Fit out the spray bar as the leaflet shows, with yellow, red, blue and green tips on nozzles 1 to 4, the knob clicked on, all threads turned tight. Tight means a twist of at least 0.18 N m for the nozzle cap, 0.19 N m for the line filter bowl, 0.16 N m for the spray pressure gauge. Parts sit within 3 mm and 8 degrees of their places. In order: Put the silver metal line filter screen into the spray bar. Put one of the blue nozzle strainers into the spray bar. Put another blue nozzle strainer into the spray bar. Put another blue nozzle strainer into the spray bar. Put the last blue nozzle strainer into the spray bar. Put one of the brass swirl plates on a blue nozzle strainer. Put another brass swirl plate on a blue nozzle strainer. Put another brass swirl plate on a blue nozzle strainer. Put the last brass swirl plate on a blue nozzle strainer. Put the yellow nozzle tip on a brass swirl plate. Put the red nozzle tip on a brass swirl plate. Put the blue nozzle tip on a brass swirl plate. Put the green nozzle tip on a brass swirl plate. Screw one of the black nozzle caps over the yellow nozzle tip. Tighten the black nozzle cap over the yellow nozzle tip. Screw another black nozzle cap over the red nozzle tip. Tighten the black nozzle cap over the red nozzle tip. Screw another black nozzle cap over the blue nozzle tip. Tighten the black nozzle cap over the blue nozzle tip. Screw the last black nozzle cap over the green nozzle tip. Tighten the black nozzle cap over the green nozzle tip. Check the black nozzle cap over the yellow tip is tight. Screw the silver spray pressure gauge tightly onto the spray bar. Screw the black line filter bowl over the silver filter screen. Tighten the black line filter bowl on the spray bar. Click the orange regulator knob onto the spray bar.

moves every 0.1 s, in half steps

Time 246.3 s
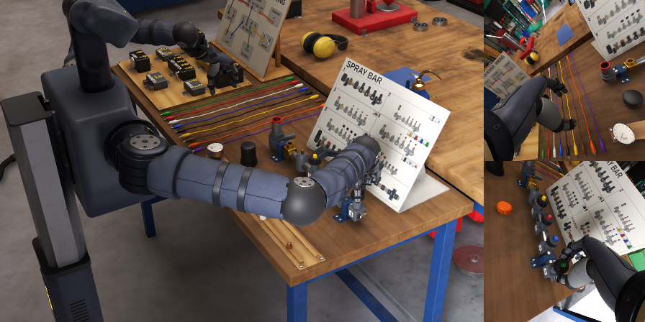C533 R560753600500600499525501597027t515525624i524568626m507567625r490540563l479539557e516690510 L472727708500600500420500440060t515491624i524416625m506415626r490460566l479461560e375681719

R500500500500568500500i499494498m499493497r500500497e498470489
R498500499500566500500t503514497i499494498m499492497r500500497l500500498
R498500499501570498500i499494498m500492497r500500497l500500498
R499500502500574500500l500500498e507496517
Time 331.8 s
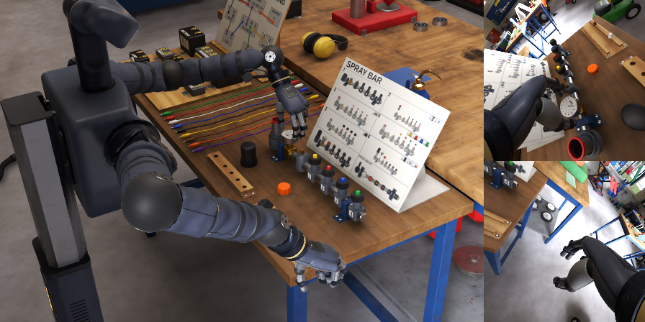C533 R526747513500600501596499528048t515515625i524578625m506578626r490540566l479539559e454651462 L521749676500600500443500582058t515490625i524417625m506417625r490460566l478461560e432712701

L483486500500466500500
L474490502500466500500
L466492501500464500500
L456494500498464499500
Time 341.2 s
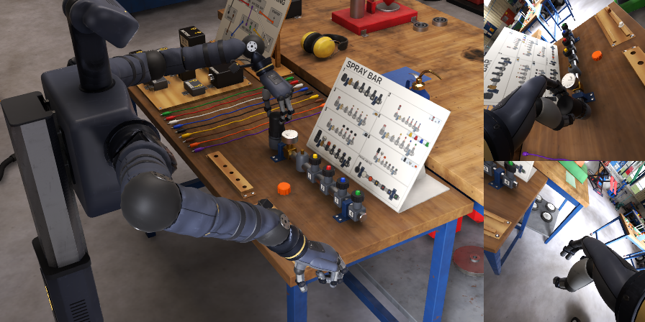C533 R525747513500600501596499528048t515515625i524578625m506578626r490540566l479539559e454651462 L512747694500600501437500577038t516480624i524427626m506427625r490457556l478458551e419707710

L499502502499608502500
L500502500499612502500
L500502500500604500500t500488498i499507498m500507498
L497502501500562500500t500496500i500502500m500502500
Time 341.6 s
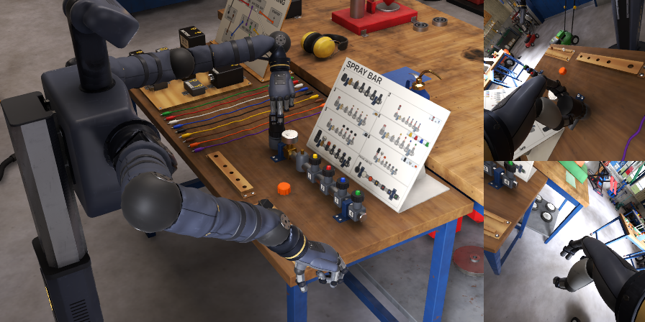C533 R526747512500600501596499528048t515515625i524578625m506578626r490540566l479539559e454651462 L512747694500600499507501600039t516481624i524427625m506427625r490457556l478458551e442701698

L497500501502510501500t500501500i500499500m500499500e508488496
L497502501502452501500t500501500i500497500m500497500
L499502504502410501500t500502500i500496500m500496500
L497500503500390500500
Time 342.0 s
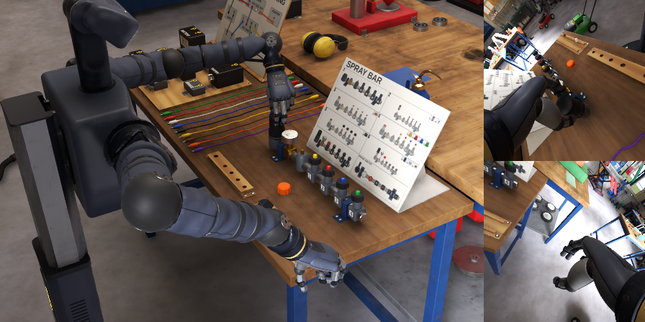C533 R526747513500600501596499528048t515515625i524578625m506578626r490540566l479539559e454651462 L512747694499600501467499594045t516484625i524423626m506423625r490457556l478458551e434704703

L499498502501388498500t500501500
L501496498501394498500e407506542
L501496498499400497500
L501498498499406496500m500501500
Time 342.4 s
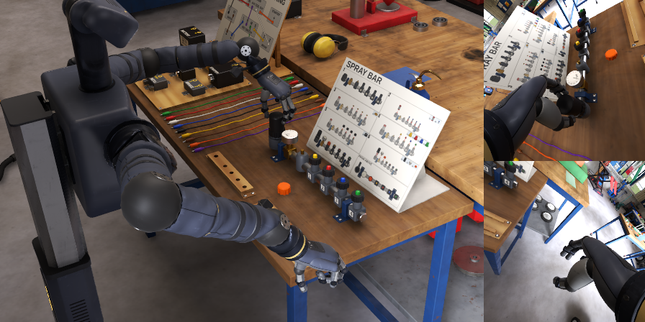C533 R526747512500600501596499528048t515515625i524578625m506578626r490540566l479539559e454651462 L512747694499600501410498544047t516484625i524422626m506422625r490457556l478458551e415706712

L501500498499410497500r500500501e466530501
L501498498501410498500r500501502l500501502e489558482
L501500498500402500500l501502502e508556475
L502498501500394500500r500500502l501501502
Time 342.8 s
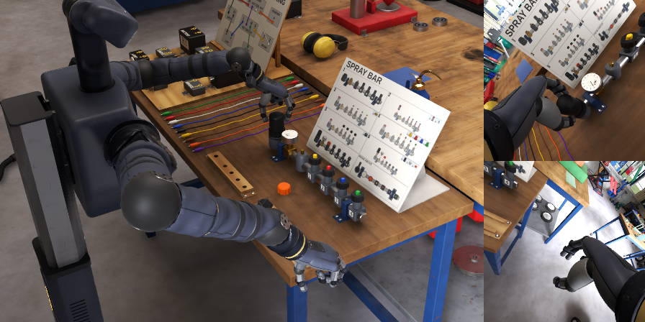C533 R526747513500600501596499528048t515515625i524578625m506578626r490540566l479539559e454651462 L512747694499600499403499476046t515484625i524422626m506423625r490458558l478459553e412715710

L502498501501390498500r500500502
L501498498503396499500t500496500i500505500m501504500r500501508l500501507e560514466
L501498498502436501500t500495500i500506500m501505500
Lt499495500i500506500m501505500r500501505
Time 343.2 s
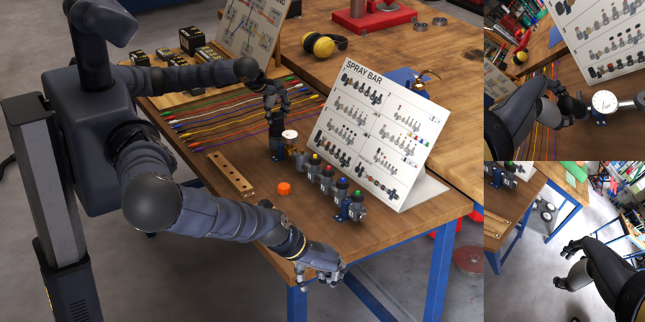C533 R526747512500600501596500528048t515515625i524578625m506578626r490540566l479539559e454651462 L512747694500600500433500426041t515482625i524426626m506426626r490459565l478461559e421718704

L500500500501500503500t500497499i500502499m500501499
L497500501499512502500t501490499i499504499m500503499r500500499l501500498
L498502499500550500500t502484497i499508498m499507498r500500497
L498502499500590500500t501482496i499509498m499508498l501500497e445476536
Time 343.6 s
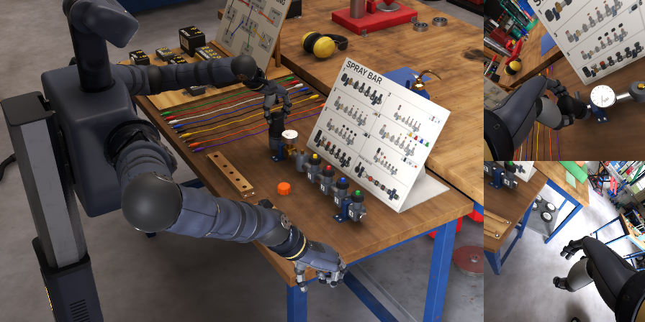C533 R526747512500600501596499528048t515515625i524578625m506578626r490540566l479539559e454651462 L512747694499600500416500445039t516480624i524426625m506426625r490460564l479461558e419717706

L498500499500606500500t501482496i499510498m500508498r500500497
L498500499498608499500r500500497l501500498e462458531
L500500500498602499500t500484497m500509498r500500497l501500498e481450525
L500500500498594499500i499511498r500500497l500500498
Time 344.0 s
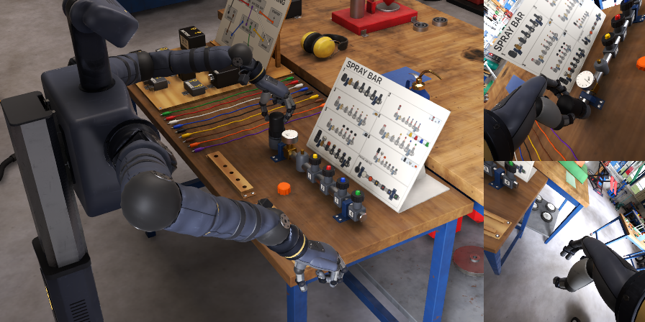C533 R525747513500600501596499528048t515515625i524578625m506578626r490540566l479539559e454651462 L512747694499600501402499518038t516480624i524426625m506426625r490460561l479460555e411709712

L498500499498592499500
L498500499498592499500r500499497l500500498
L500500500498594499500
L500500500500602500500t500483496l500499498
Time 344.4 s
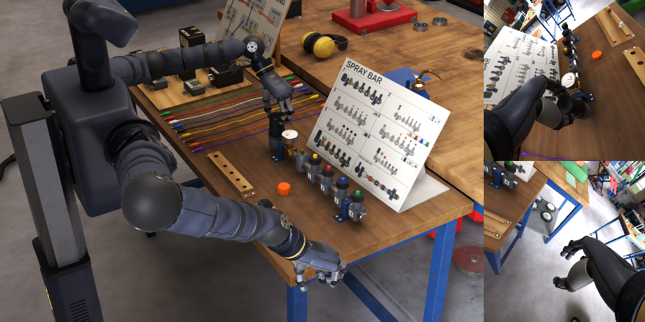C533 R526747513500600501596499528048t515515625i524578625m506578626r490540566l479539559e454651462 L512747694500600500429500571038t516480624i524426625m505427625r490459558l479460553e419708710

L498500499500610500500e600474456
L498500499500612500500r499499499l500499499
L500500500500604500500t501487498i499507499m501507498r500499499
L498500499500562500500t501495500i500502500m500502500
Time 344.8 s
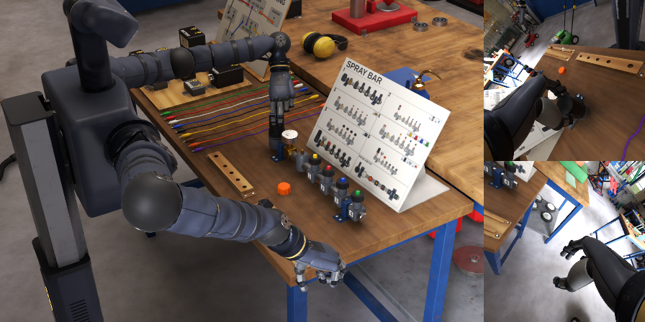C533 R526747513500600501596499528048t515515625i524578625m506578626r490540566l479539559e454651462 L512747694500600499507501600039t516481624i524427625m506427625r490458557l478459552e441701698

L497500501502510501500t500501500i500499500m500499500r500501501l500501501
L497500503502452501500t500501500i500497500m499497500r500501501
L497502503502410501500t500502500i500496500m500496500e404532564
L497500503500390500500
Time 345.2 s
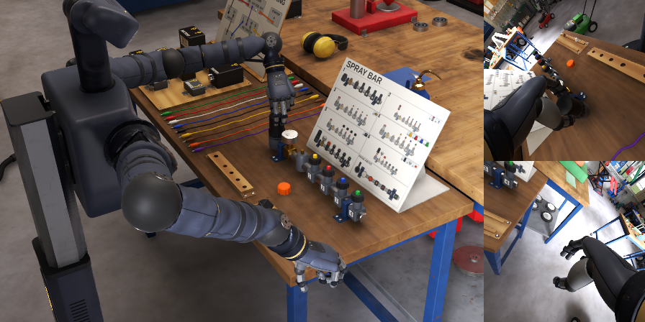C533 R526747513500600501596500528048t515515625i524578625m506578626r490540566l479539559e454651462 L512748694499600501466499594045t515483625i524423625m505423625r490459558l478460553e434704703

L499498502499388497500i500499500
L501498498499394497500
L501498498501400498500
L501500498501406498500
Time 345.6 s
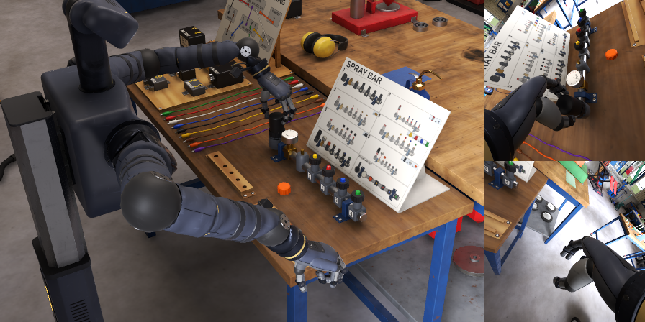C533 R526747512500600501596499528048t515515625i524578625m506578626r490540566l479539559e454651462 L512747694499600501410498544047t515484625i524423625m506422626r490459558l478460553e415707712

L501500498499410497500r500500503l500500503e467522503
L499500497499410497500r500501504e487554483
L500500500500402500500l501500502e507556475
L501500503500394500500m501500500r500500505l501500502
